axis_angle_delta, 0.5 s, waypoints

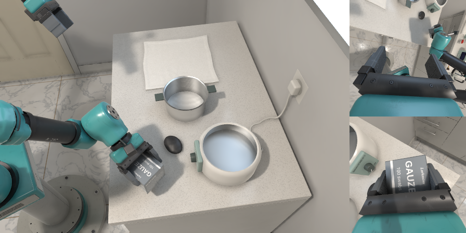R 501 -468 102, 24 -74 -63, -95 -31 0, 79. L 478 -36 337, 32 -52 -79, -32 -85 43, 94. Camera 435 -798 806, 27 52 -81, 86 -51 -4

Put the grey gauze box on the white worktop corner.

right position: -2.7 0.4 -2.0; rotation: 0.11 0.00 -0.99 4.9; gripper: 7.7
left position: 0.0 0.0 0.0
